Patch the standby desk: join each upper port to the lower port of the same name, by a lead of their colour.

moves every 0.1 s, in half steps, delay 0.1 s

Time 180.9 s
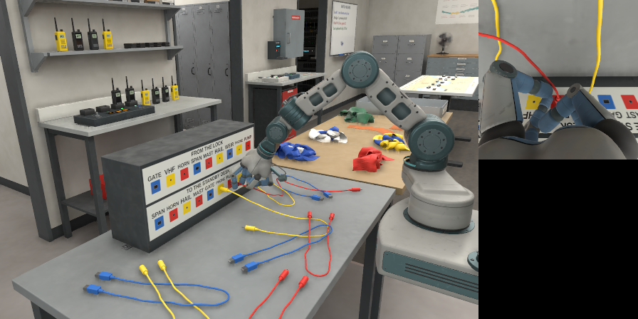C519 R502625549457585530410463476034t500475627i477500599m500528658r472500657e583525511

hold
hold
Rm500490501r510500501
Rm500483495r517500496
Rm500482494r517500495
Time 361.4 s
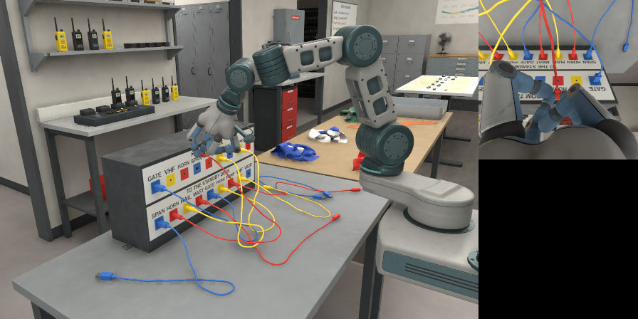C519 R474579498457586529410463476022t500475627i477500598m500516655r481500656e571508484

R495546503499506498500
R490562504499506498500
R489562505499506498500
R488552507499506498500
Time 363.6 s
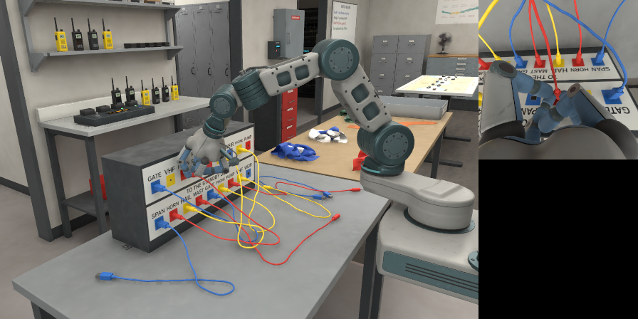C519 R466596504461587530408465481021t500475627i477500598m500515654r481500656e558516485

hold
R491500508
R487500510
hold
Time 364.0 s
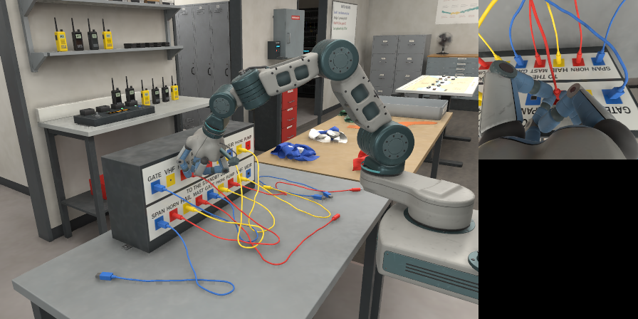C519 R465596504461587530408465481020t500475627i477500598m500515654r481500656e557516485

hold
R493502507
R496502505
R498500501
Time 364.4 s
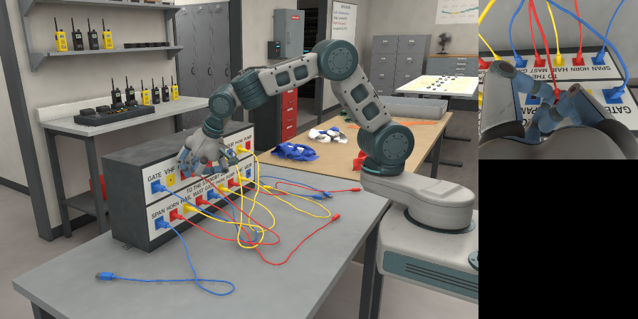C519 R465596504461587530408465481020t500475627i477500598m500515654r481500656e557516485

R502500499
hold
hold
R500500500m500502498r499500498
Rm500510499r490500499
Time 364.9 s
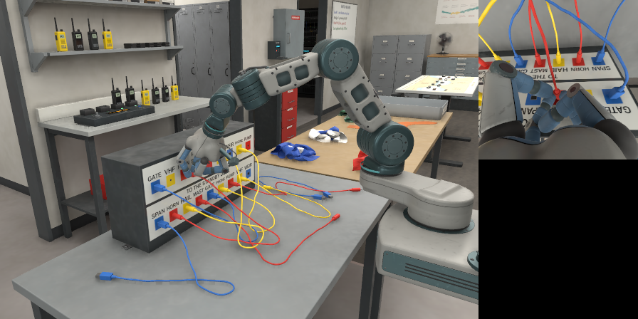C519 R466596504460587530408465481021t500475627i477500598m500515654r481500656e558516485

hold
Rm500510498r490500498
Rm500511501r495500501
Rm500506503r499500502
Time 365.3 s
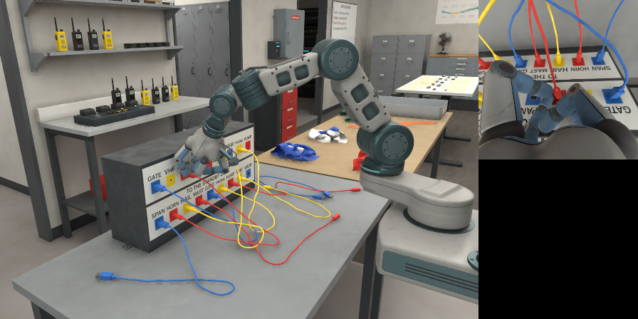C519 R465596504460587530408465481030t500475627i477500598m500524653r472500655e558516485

Rm500502504
Rm500499503r502500502
Rm500498502
hold
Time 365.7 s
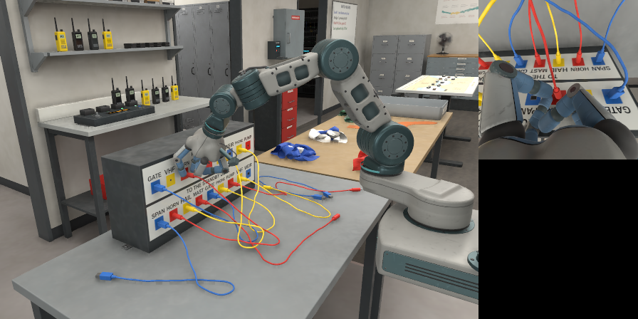C519 R465596504460587530408465481035t500475627i477500598m500529656r471500657e558516485

hold
R503502498
R509504495500498500500
R514504492500494500500
R518506491500492500500
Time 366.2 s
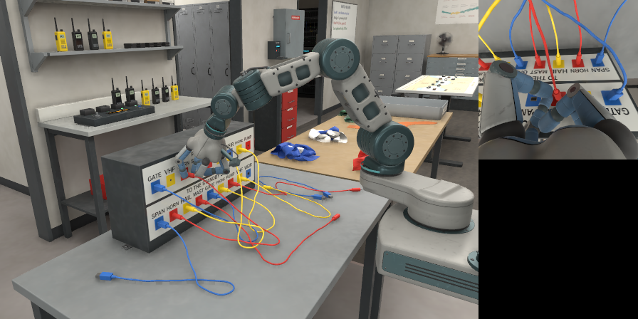C519 R467597503460587530409465480034t500475627i477500598m500528657r471500658e558516485

R515504493500494500500
R509502495500496500500
R503502498
hold
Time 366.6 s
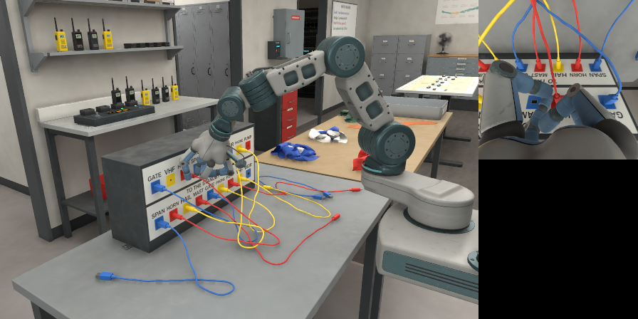C519 R469598502459587528409465476034t500475627i477500598m500528657r471500658e561514485

R500500500
hold
Rm500490501r511500500
Rm500484496r518500495
Rm500483495r518500494
Rm500481492r520500491
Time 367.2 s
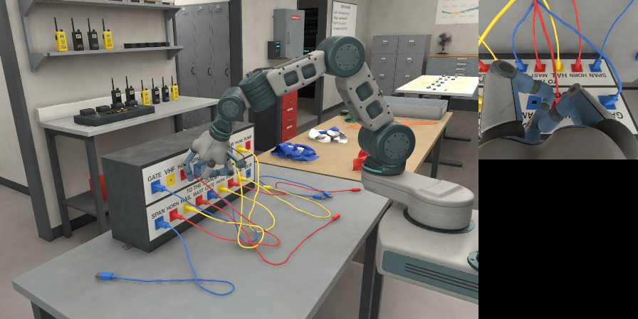C519 R469598502459587528409465476024t500475627i477500598m500518656r482500656e562514485

Rm500483492r520500489
Rm500483492r519500488
Rm500482490r520500486
hold
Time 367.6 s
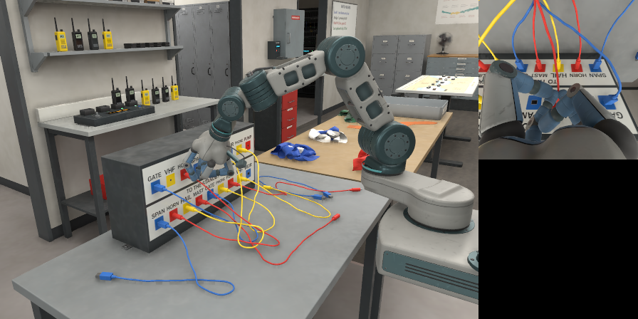C519 R469598502459587528409465476017t500475627i477500598m500512655r489500654e562514485

hold
hold
R498496501
R498490501
R498488504
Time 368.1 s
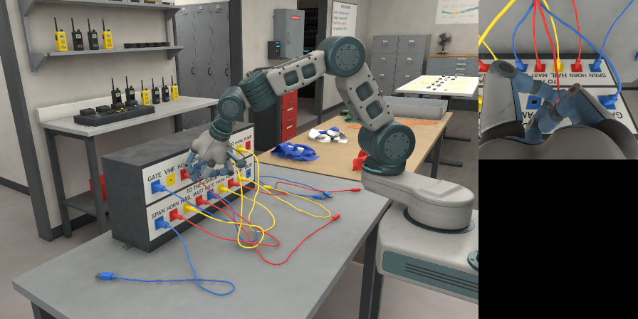C519 R469598501459587528409465476017t500475627i477500598m500512655r489500654e562514485

R498488504
R496488505
R494488506
R492492510
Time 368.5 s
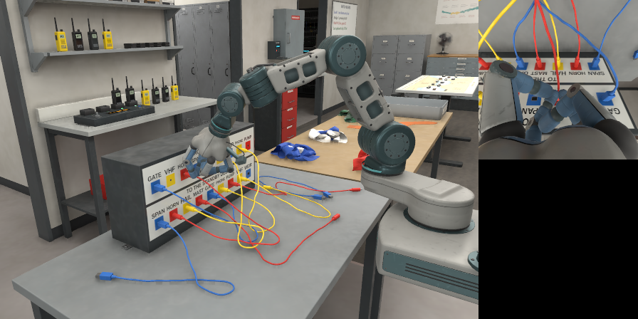C519 R469595501459587528409465476017t500475627i477500598m500512655r489500654e562514485

R491496512
R488498515
R484500517
R489504509
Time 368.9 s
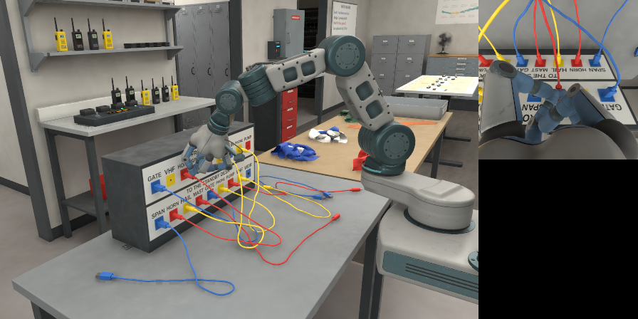C519 R468594503459587528409465476015t500475627i477500598m500510654r492500652e562514486

R493500504500500500500
R496500505
hold
R500500500
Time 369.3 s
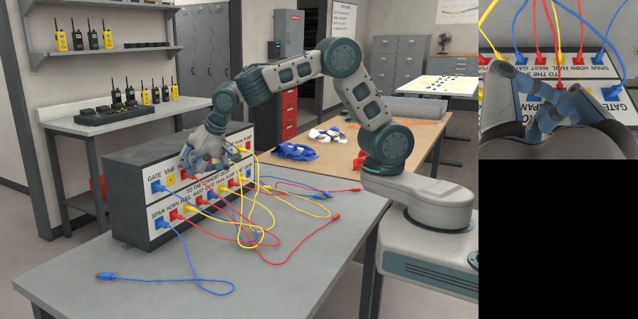C519 R466595505459587528409465477015t500475627i477500598m500510654r492500652e560515486

hold
R500500500
hold
R502500499
R505500497
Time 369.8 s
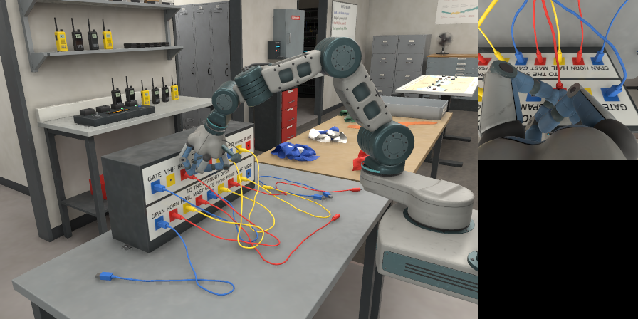C519 R466595505459587528409465477015t500475627i477500598m500510654r492500652e560515486

R505500497
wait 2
Rm500495499r509500496
Rm500514503r483500505
hold
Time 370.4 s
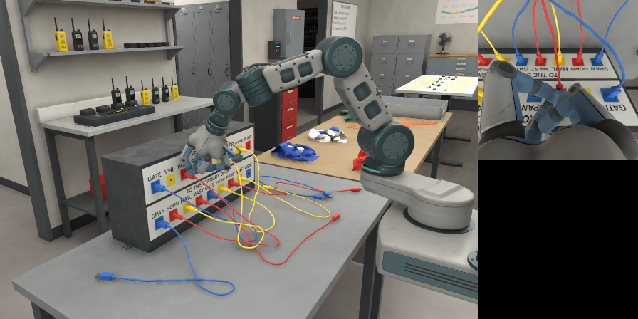C519 R467595504459587528409465477016t500475627i477500598m500510654r492500652e560514486

Rm500513501r484500504
Rm500510501r489500503
hold
Rm500504501
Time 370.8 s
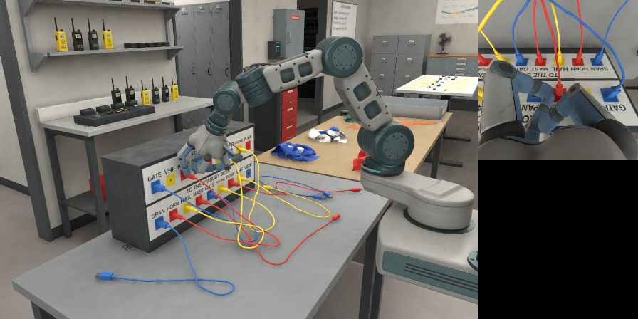C519 R467595504459587528409465477030t500475627i477500598m500524657r475500657e560514486

hold
Rr499500500
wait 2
R501502497
R502506496
R507514493
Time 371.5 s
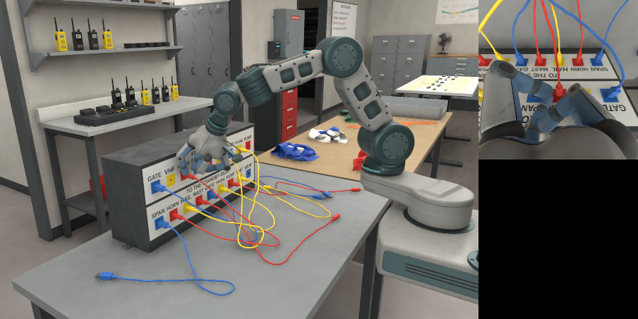C519 R467595504459587528409465477033t500475627i477500598m500528657r472500658e560514486

R509520492
R509520492
R507516493
R506512494
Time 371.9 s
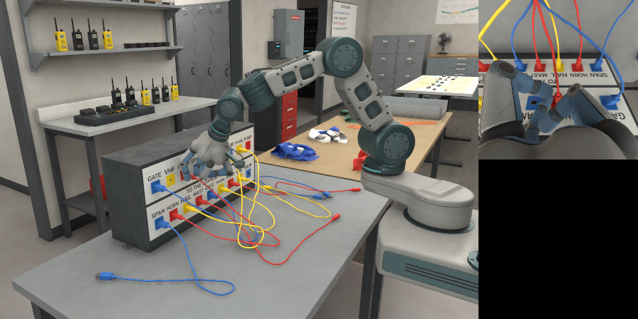C519 R469599502459587528409465476033t500475627i477500598m500528657r472500658e561515486

R504506495
R502502499
hold
hold
hold
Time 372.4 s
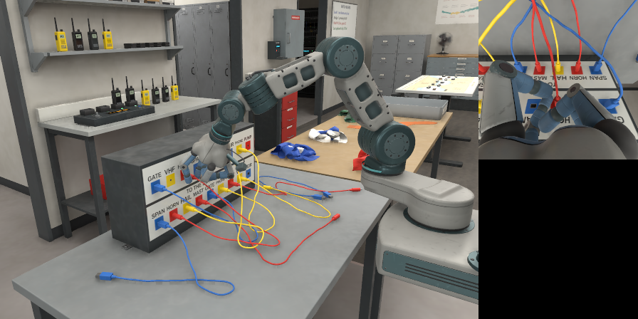C519 R469600501459587528409465477033t500475627i477500598m500528657r472500658e561515485

Rm500489500r510500500
Rm500483495r517500495
Rm500482494r518500494
Rm500481491r519500492
Rm500482491r518500491
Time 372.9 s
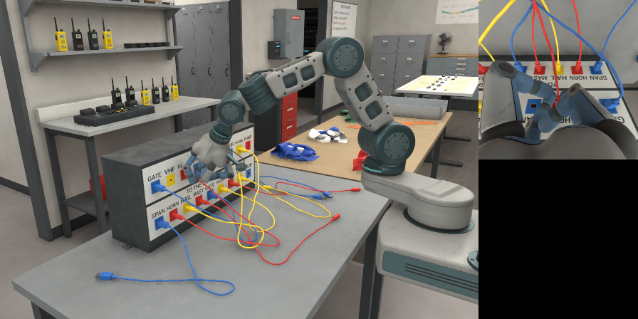C519 R469600501459587528409465477021t500475627i477500598m500515655r484500655e561515485

Rm500481489r519500490
hold
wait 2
R502498499
R500494500
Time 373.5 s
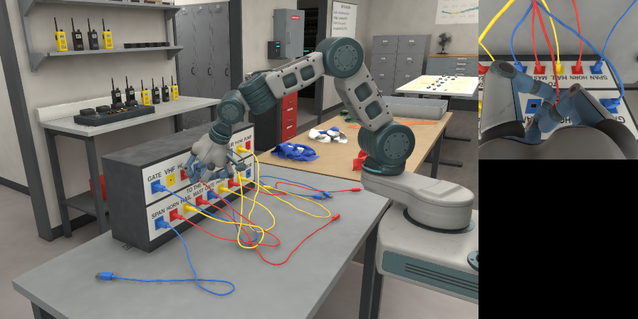C519 R469600502459587528409465477018t500475627i477500598m500513655r486500655e561515485

R497490499
R496490500
R493494504
R491498508
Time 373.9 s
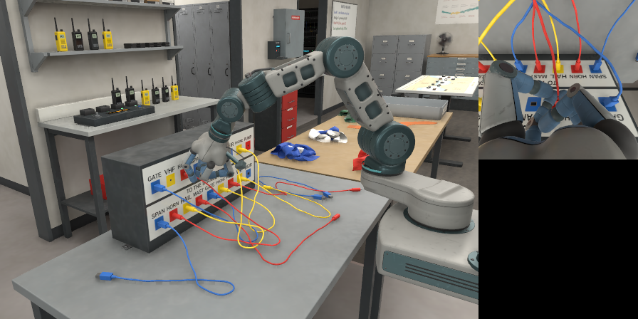C519 R469599501459587528409465477018t500475627i477500598m500513654r487500655e561515485

R489498509
R487498513
R486498516
R484500517r515500492
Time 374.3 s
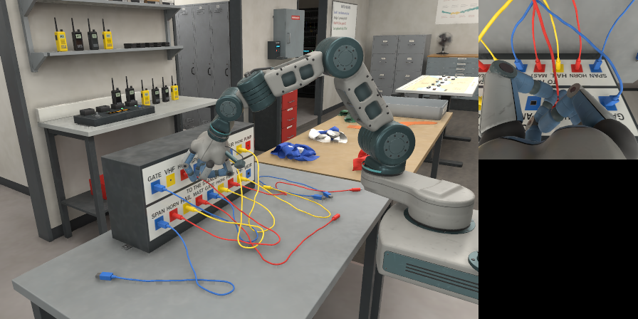C519 R468598502460587528409466476017t500475627i477500598m500512653r488500654e560515485

R483500518m500486492r512500493
R481498519m500485491r514500492
R481498519
hold
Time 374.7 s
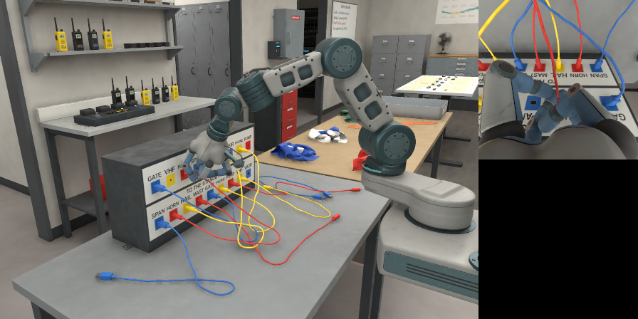C519 R468599503460587528409466476015t500475627i477500598m500510652r490500653e559515486

hold
hold
R488496512
R492496510
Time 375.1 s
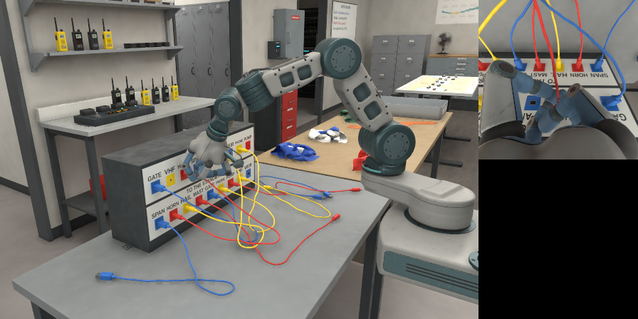C519 R468599503460587528409466476015t500475627i477500598m500510652r490500653e559515486

R494496506
R498496501
R502496499
R505498497
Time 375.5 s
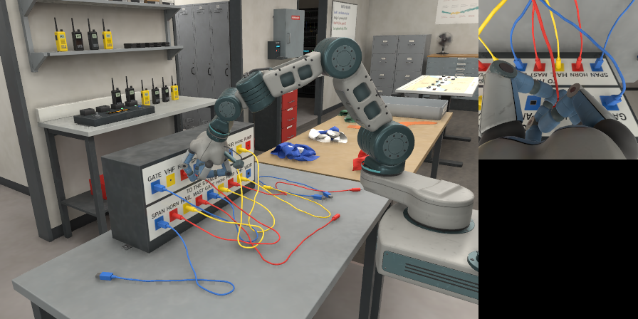C519 R468599503459587528409465476016t500475627i477500598m500510653r489500653e560515486

hold
R503498498
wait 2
Rm500510499r490500499
hold
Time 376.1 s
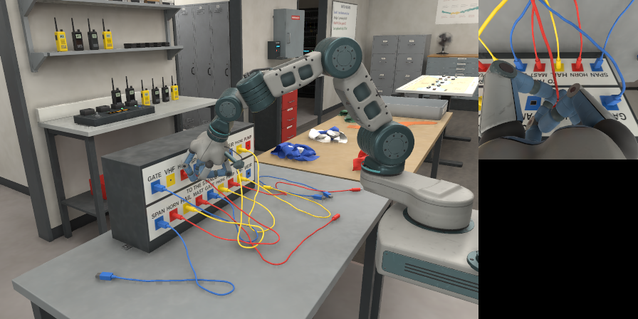C519 R468599503459587528409465477016t500475627i477500598m500510653r489500654e560515486

Rm500510499r490500499
Rm500510498r490500499
Rm500511499r490500498
Rm500509503r490500502
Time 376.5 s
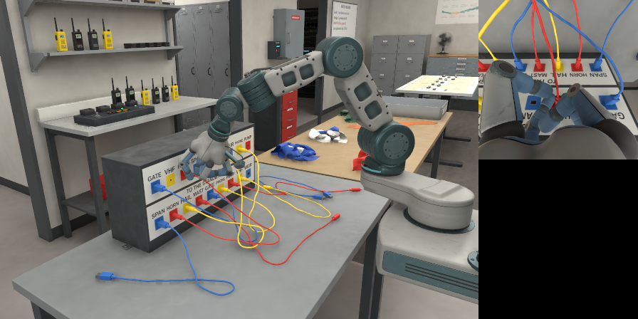C519 R468598502459587528409465477027t500475627i477500598m500522651r477500652e560515485

Rm500505505r495500504
Rm500500504r500500504
Rm500500503r501500504
Rm500500502
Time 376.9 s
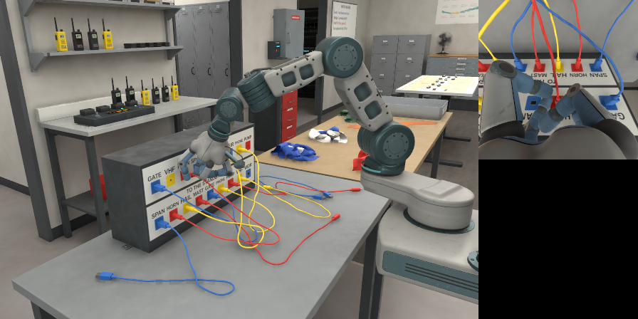C519 R468598502459587528409465477034t500475627i477500598m500528655r471500655e560515485

hold
Rm500500501
R502496499
R510486494
R523474484500498500500
